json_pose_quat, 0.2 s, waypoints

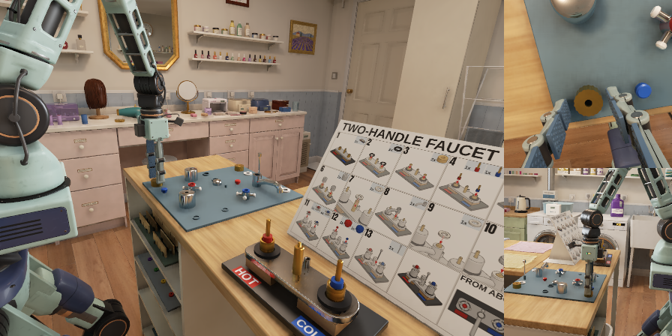R 342 197 47, 0 0 -100, 9 -100 0, 49. Base. Camera 90 -685 362, 55 77 -31, 82 -57 3
{"arm": {"position": [0.342, 0.197, 0.047], "rotation": [0.002, -0.999, -0.044, -0.002], "gripper": 0.049}, "base": [0.000, 0.000, 0.000]}

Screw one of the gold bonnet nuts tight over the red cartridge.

{"arm": {"position": [0.341, 0.197, 0.036], "rotation": [0.002, -0.999, -0.044, -0.003]}}
